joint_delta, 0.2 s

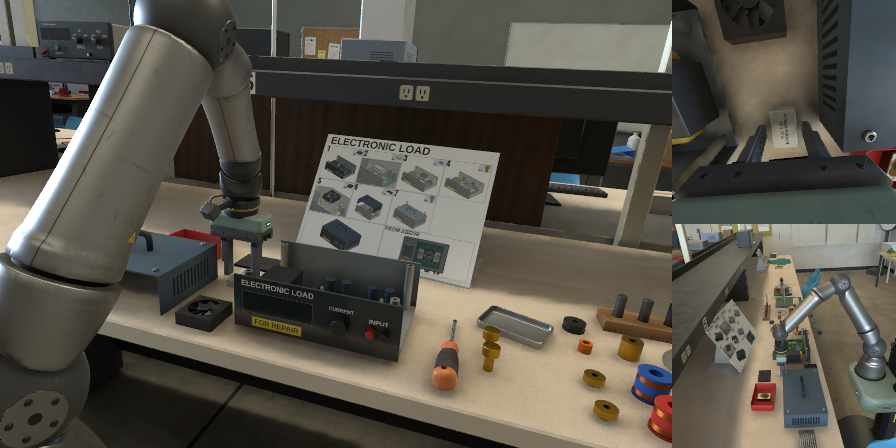R joints 24 27 36 106 -20 53 -156, 523 44 24, 0 0 -100, 5 100 0, 50. Torso joints 442. Base. Camera -194 -362 388, 91 28 -30, 31 -95 6

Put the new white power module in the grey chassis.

R497503498502497494504500 B500500500
